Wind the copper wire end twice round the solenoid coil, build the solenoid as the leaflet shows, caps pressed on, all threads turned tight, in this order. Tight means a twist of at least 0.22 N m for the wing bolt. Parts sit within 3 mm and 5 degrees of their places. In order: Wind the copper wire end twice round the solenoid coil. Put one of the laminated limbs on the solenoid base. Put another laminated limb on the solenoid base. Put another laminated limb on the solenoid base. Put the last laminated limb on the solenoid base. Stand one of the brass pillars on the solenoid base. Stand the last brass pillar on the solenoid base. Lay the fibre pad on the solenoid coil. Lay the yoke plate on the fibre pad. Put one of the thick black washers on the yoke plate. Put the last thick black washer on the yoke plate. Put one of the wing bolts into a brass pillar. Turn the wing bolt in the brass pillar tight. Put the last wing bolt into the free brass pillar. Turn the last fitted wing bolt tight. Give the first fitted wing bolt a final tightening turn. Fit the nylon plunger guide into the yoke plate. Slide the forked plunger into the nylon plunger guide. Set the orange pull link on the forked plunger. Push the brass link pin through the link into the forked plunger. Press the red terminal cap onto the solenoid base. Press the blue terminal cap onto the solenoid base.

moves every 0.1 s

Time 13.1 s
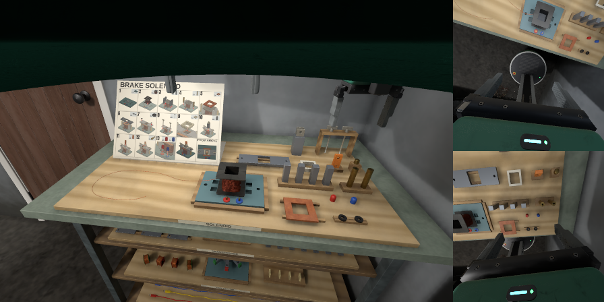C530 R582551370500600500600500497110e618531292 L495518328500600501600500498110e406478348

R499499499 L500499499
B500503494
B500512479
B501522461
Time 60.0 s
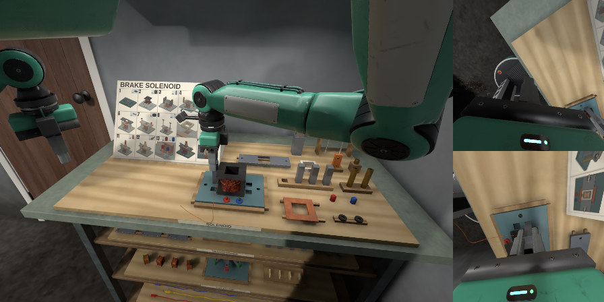C530 R491590381501600500513500599017e563528322 L399569359500600501575499566000e327527301

hold
hold
R500501499
R500504499
R500504499
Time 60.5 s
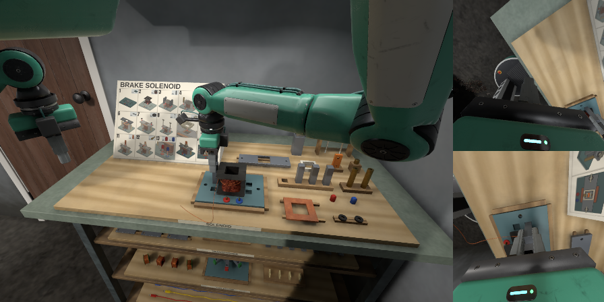C530 R491592381501600500513500599017e562529322 L399569359500600501575499566000e327527301

R500502499
R500501499
R500500499500500500510
R500500499500500500508
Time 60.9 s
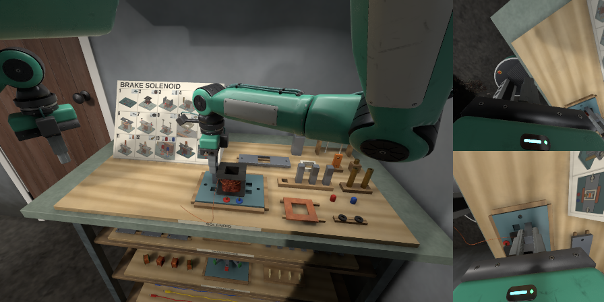C530 R491592381501600500513500599026e562529322 L399569359500600501575499566000e327527301

hold
hold
R500498499
R500489499
R501478499
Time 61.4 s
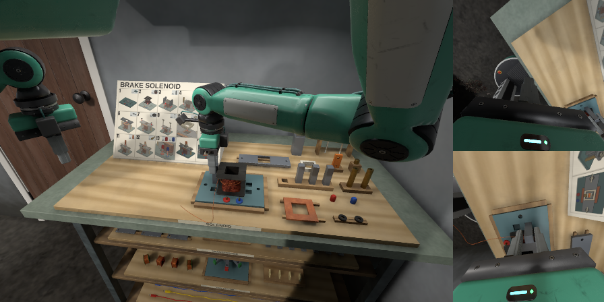C530 R491590381501600500513500599025e562529322 L399569359500600501575499566000e327527301

R503465499
R508456499
R522460499
R537472499500500500503
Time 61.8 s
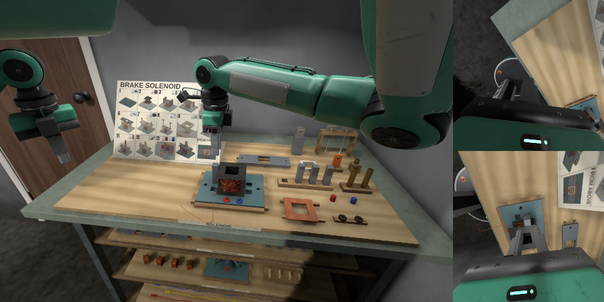C530 R493576381501600500513500599025e568524324 L399569359500600501575499566000e327527301

R547489498
R551502498e531481479
R552508499e529481477
R553509499e528479479
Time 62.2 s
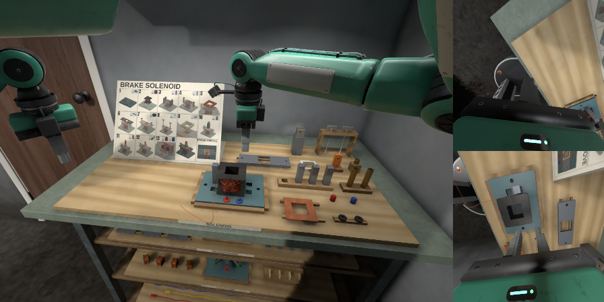C530 R517573381501600500513500599028e583514315 L399569359500600501575499566000e327526301

R552509499
R552509499500500500503
R551509499
R551510499
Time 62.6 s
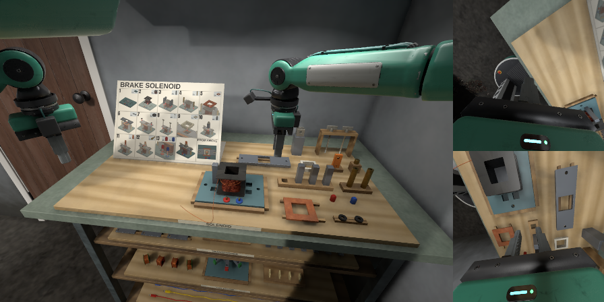C530 R541577381500600500513500599031e594504307 L399569359500600501575499566000e327527301

R547510499
R540510499
R523511499
R507511499
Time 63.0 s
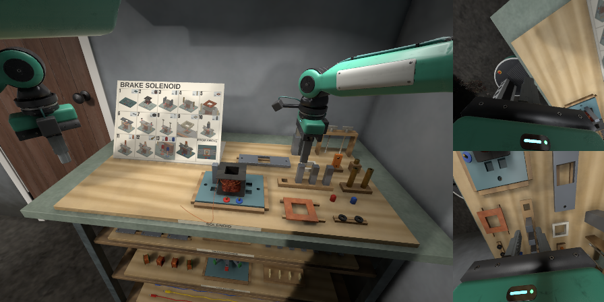C530 R558582382500600500513500599031e599498303 L399569359500600501575499566000e327527301

R499507499
hold
hold
hold
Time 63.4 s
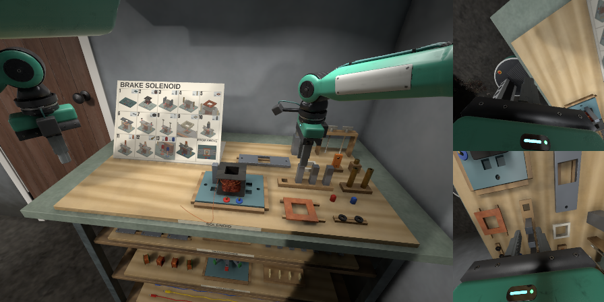C530 R558584382500600500513500599031e598499303 L399569359500600501575499566000e327527301

hold
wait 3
R498499499
hold
hold
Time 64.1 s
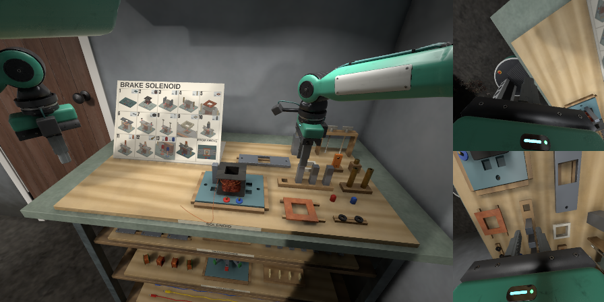C530 R557584382501600500513500599031e598499303 L399569359500600501575499566000e327527301

hold
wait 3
R500508500500499500500
R500517501
R499519500
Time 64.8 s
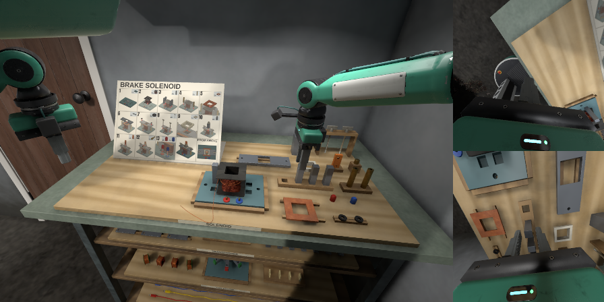C530 R558589382500600500513500599031e597502304 L399569359500600501575499566000e327527301

R499516499
R500509499
R499502499
hold
R499499499500500500469
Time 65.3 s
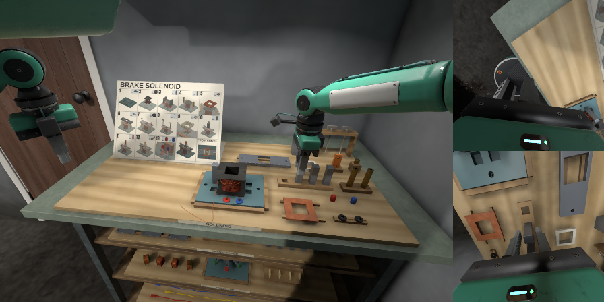C530 R558593382500600500513500599031e595504304 L399569359500600501575499566000e327527301

hold
hold
hold
R499497499
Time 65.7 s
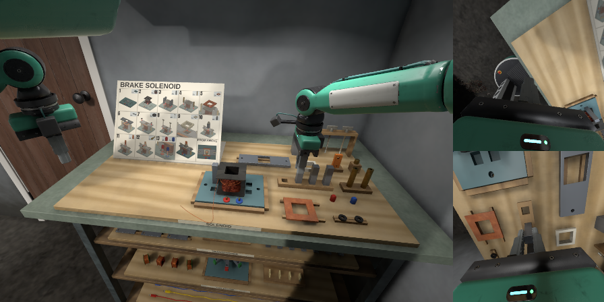C530 R557593382500600500513500599017e595504304 L399569359500600501575499566000e327527301

R499489499
R499478499
R494465498
R487456497
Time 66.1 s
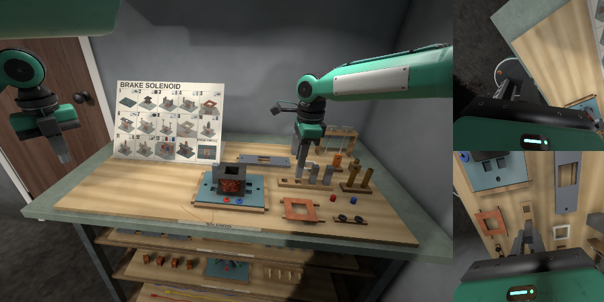C530 R556582382500600500512500599017e598500304 L399569359500600501575499566000e327527301

R473460496
R459469494
R452478493
R450482493
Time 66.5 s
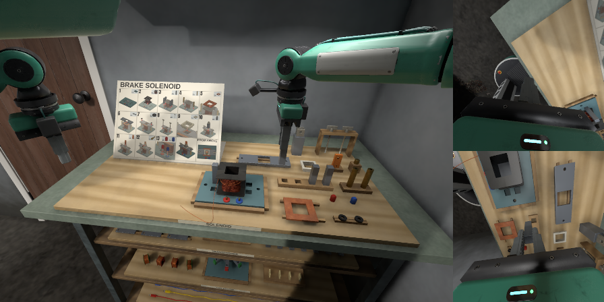C530 R538570380501600500513500599017e596501307 L399569359500600501575499566000e327527301

R449484492
R450483493
R450483493
R450484492
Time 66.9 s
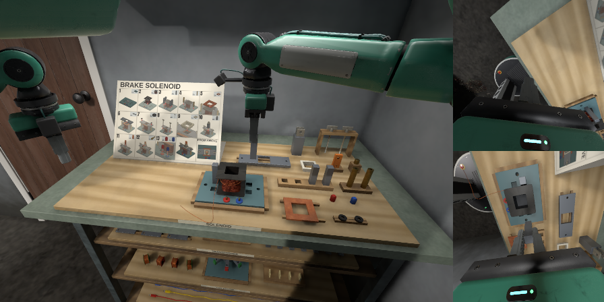C530 R516563376501600500513500599017e587510314 L399569359500600501575499566000e327527301

R450485492500501501500
R450487493
R453500493
R458515494
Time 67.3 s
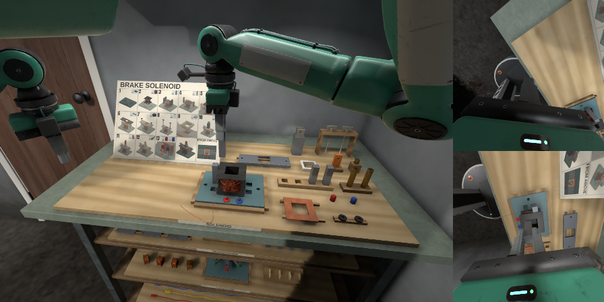C530 R495561373500600500513500599017e573520323 L399569360500600501575499566000e327527301

R474532496
R489544497
R498547497
R501542498
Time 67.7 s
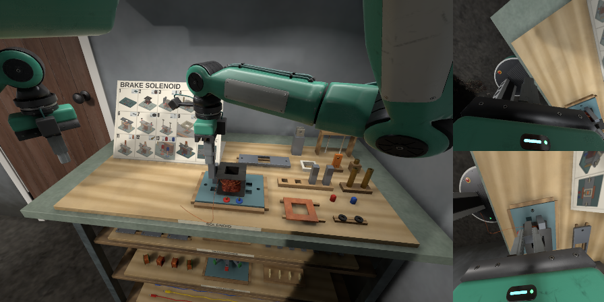C530 R489580373500600500513500599017e567526321 L399569359500600501575499566000e327527301

R502530499501500500500
R501517499
R500507499
hold
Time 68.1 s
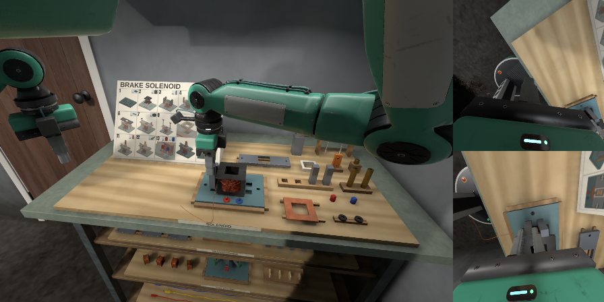C530 R489588373500600500513500599017e565528319 L399569359500600501575499566000e327527301

hold
R501498499
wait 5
R501499499
hold
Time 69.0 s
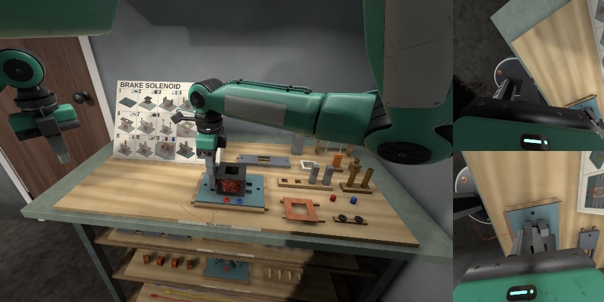C530 R490587373500600500513500599017e566528319 L399569359500600501575499566000e327527301

hold
hold
R501501499
R501504499
R501505499
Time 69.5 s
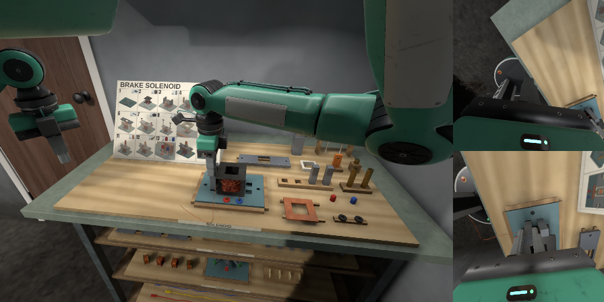C530 R490589373500600500513500599017e566528319 L399569359500600501575499566000e327527301

R500504499
R500502499
hold
hold
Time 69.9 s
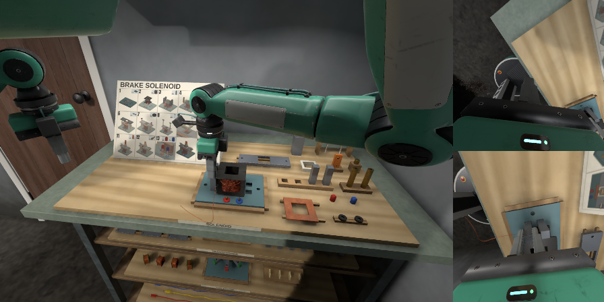C530 R490590373500600500513500599017e565528318 L399569359500600501575499566000e327527301

hold
R500501499
R500503499
R500504499
R500503499
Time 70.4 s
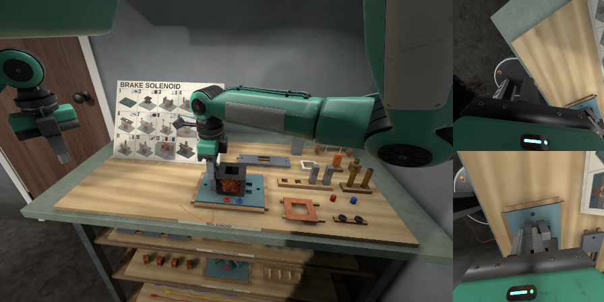C530 R490592373500600500513500599017e565529318 L399569359500600501575499566000e327527301

hold
R500500499500500500510
R500500499500500500508
hold
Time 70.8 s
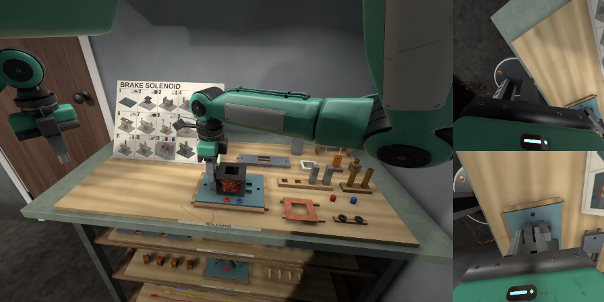C530 R490592373500600500513500599025e565529318 L399569359500600501575499566000e327527301

hold
R500498499
R500489499
R501478499
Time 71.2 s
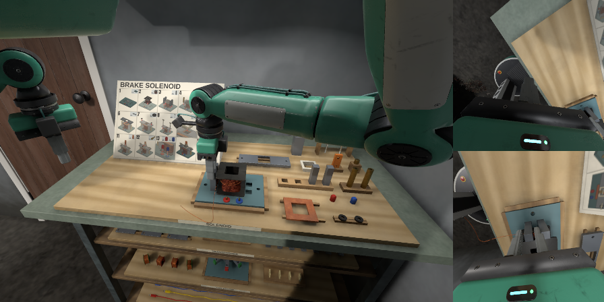C530 R490589373500600500513500599025e565528318 L399569359500600501575499566000e327527301

R503464499
R508455500
R523460501
R538472502
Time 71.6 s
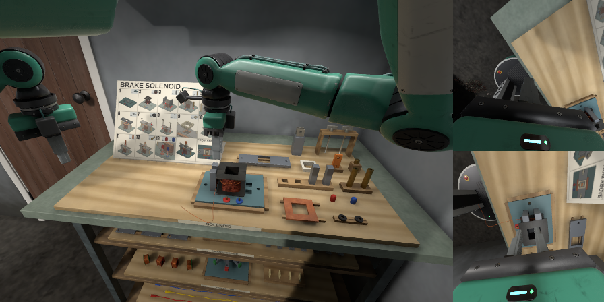C530 R497572373500600501514499599025e571523320 L399569360500600501575499566000e327527301

R548488503e532478486
R552501503500500500503e531478481
R553507502
R552507503
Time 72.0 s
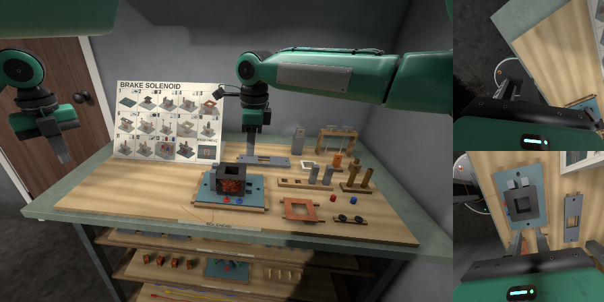C530 R520573375500600500514500599028e586512312 L399569359500600501575499566000e327527301

R552507504
R552508504500499499500
R552508503
R553507503500500500503
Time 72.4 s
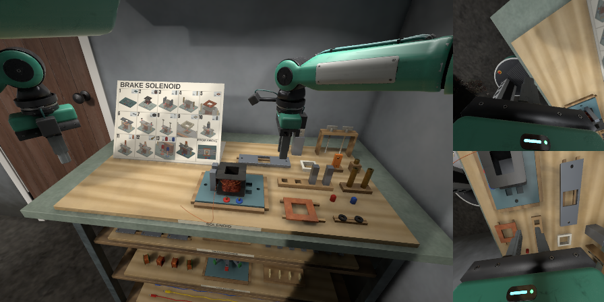C530 R544576378500600500513500599030e596501306 L399569359500600501575499566000e327527301

R553507503
R551507503
R547508503500500499500
R541509502
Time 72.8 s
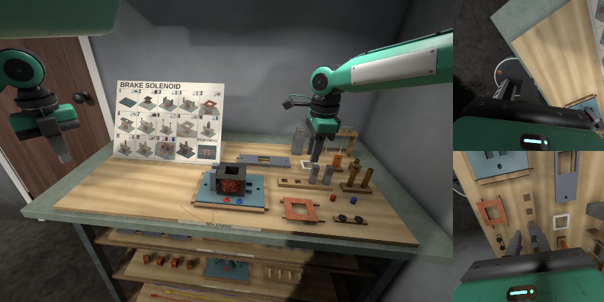C530 R566580380500600500513500599031e602492301 L399569359500600501575499566000e327527301

R524511501
R507511500
R498507499
hold
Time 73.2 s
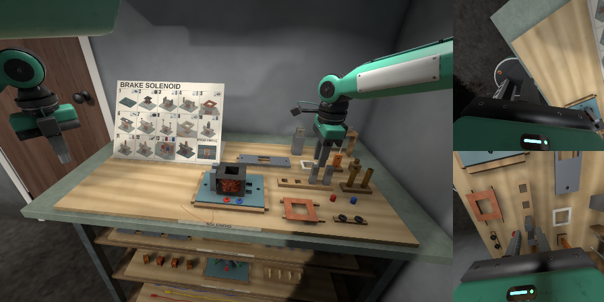C530 R570584380501600500513500599031e602492301 L399569359500600501575499566000e327527301

hold
hold
hold
hold
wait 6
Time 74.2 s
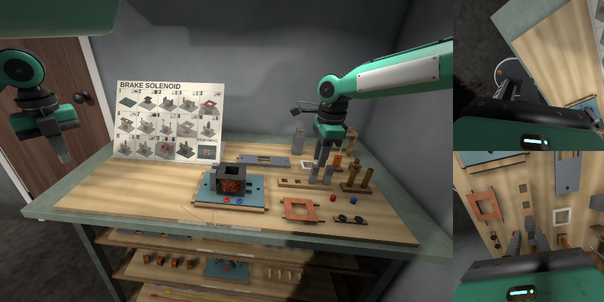C530 R570584380501600500513500599031e602492301 L399569359500600501575499566000e327527301

R498508500
R498517500
R498519500
R499516500
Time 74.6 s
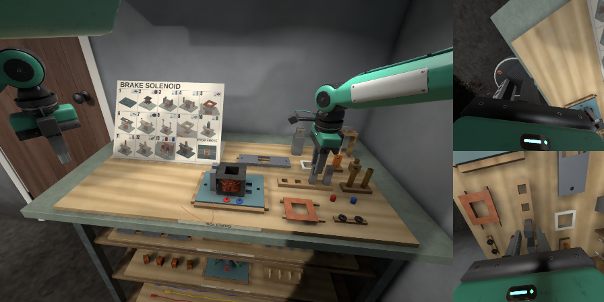C530 R569591381501600500513500599031e600496302 L399569359500600501575499566000e327527301

R499509499
hold
hold
R500499499500500500469
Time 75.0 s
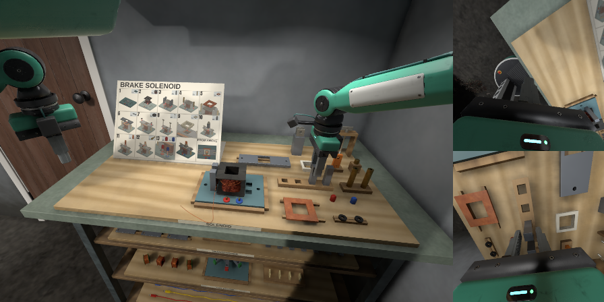C530 R569593380501600500513500599031e599498302 L399569359500600501575499566000e327527301

hold
hold
hold
R499497499
R499488499
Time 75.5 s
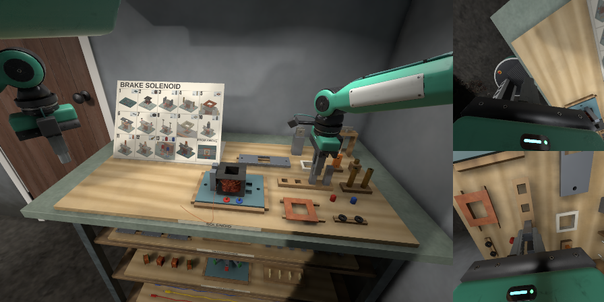C530 R569593380501600500513500599017e599498302 L399569359500600501575499566000e327527301

R497478499
R484471499
R469467497
R460467497
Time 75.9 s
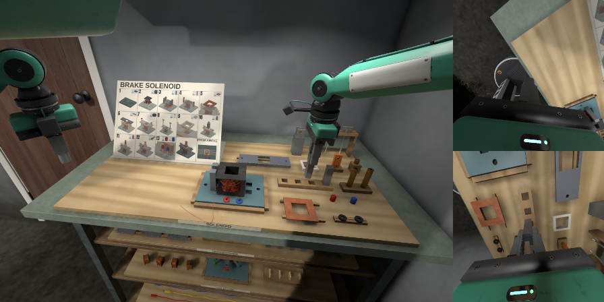C530 R563582380501600500513500599017e601494302 L399569359500600501575499566000e327527301

R455469497
R453471497
R453472496
R453472496500501501500
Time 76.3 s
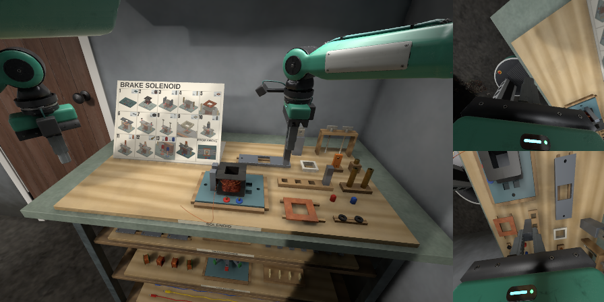C530 R543569379501600500513500599017e598497306 L399569359500600501575499566000e327527301

R453474497
R454485497500500500500
R456500497
R470522497
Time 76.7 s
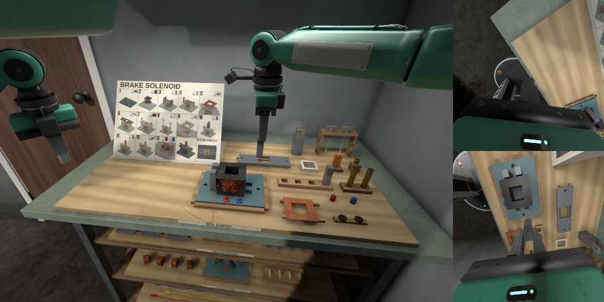C530 R523563378501600500514500599017e590507314 L399569359500600501575499566000e327527301

R486541498
R496547498
R499543498
R501530498
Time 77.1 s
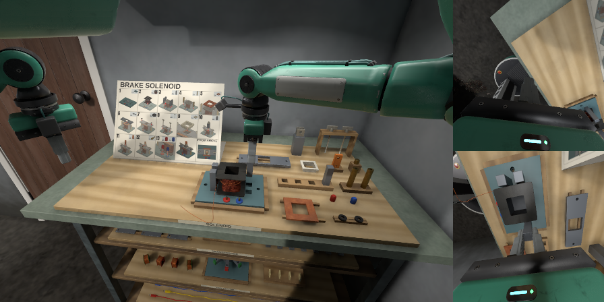C530 R519583377501600500514500599017e584514313 L399569359500600501575499566000e327527301

R500517499
R500507499
hold
hold
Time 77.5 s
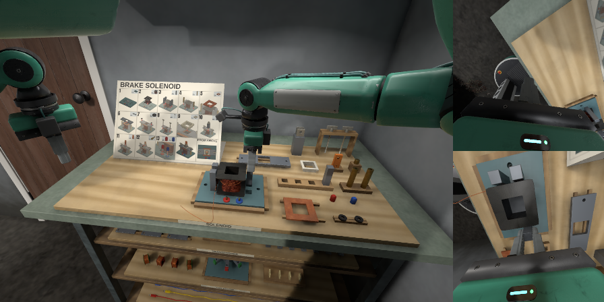C530 R519588377500600500513500599017e583516312 L399569359500600501575499566000e327527301

hold
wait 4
R499500499
R500502500
R500504500
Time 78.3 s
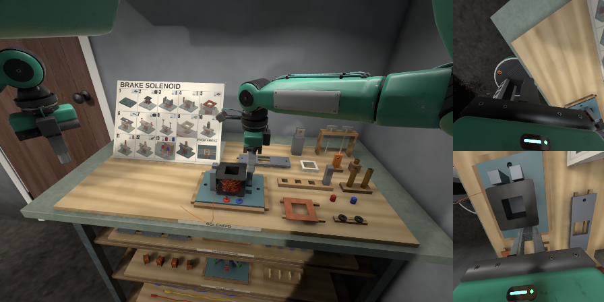C530 R519588377501600500514500599017e583516312 L399569359500600501575499566000e327527301

R499504499
hold
hold
hold
R500501499
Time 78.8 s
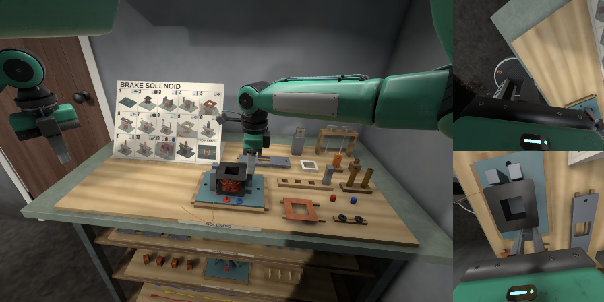C530 R519590377500600500513500599017e582517312 L399569359500600501575499566000e327527301

R500504499
R500504499
R499502499
R499500499
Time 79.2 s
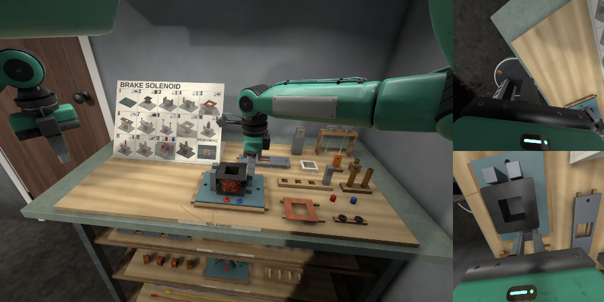C530 R519592377500600500513500599017e582517312 L399569359500600501575499566000e327527301

R500500499501500500510
R500499499501500500508
R500499499500500500500
hold
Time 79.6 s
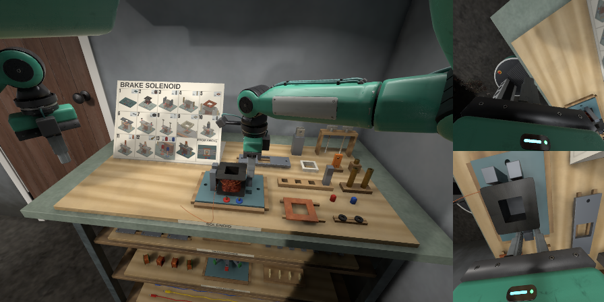C530 R519592377501600500513500599025e582517312 L399569359500600501575499566000e327527301

R500498499
R500490499
R500481499
R502469499
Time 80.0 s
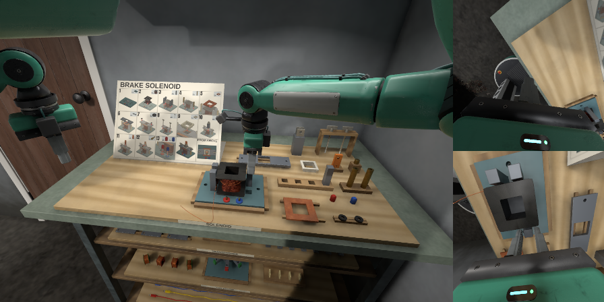C530 R519588377500600500513499599025e583516312 L399569359500600501575499566000e327527301

R508461499
R523466499
R537479499500500500503
R545492500
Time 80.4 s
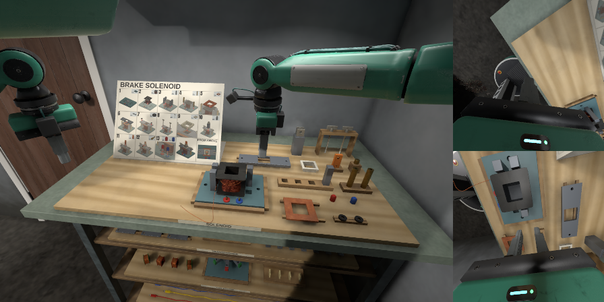C530 R529574378500600501514499599025e592506310 L399569359500600501575499566000e327527301

R548500499
R548503499
R549504500500500500505
R548504500
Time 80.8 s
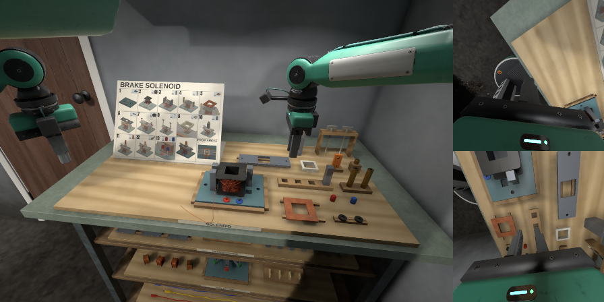C530 R550575378500600500513500599030e600495304 L399569359500600501575499566000e327527301

R548503500
R548503499
R547504499
R538509499
